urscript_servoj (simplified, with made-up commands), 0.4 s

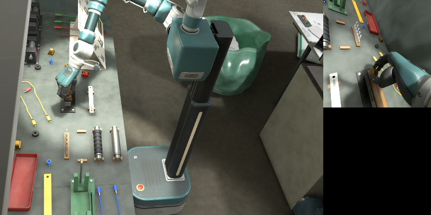R joints 107 26 -136 102 -124 20 -121, 546 -5 98, 0 -1 -100, 71 70 0, 22, tips 15 28 124, 24 65 126, 6 65 125, -10 42 56, -22 42 51. Torso joints 745. Base. Camera 574 1259 1389, -25 -65 -72, -97 18 18
servoj([1.8597, 0.4603, -2.3798, 1.7882, -2.1643, 0.3521, -2.1164])
rq_move(196)
set_thumb([0.015, 0.028, 0.124])
set_index([0.024, 0.065, 0.126])
set_middle([0.006, 0.065, 0.125])
set_ring([-0.010, 0.042, 0.056])
set_little([-0.022, 0.042, 0.051])
set_torso([0.745])
set_base([0.000, 0.000, 0.0000])

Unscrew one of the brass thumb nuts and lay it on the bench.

servoj([1.6569, 0.4644, -2.0726, 1.8633, -2.3639, 1.0601, -1.4771])
rq_move(168)
set_thumb([0.015, 0.023, 0.124])
set_index([0.024, 0.071, 0.126])
set_middle([0.006, 0.071, 0.125])
set_ring([-0.010, 0.040, 0.062])
set_little([-0.022, 0.040, 0.055])
set_torso([0.743])
set_base([0.000, 0.000, 0.0004])
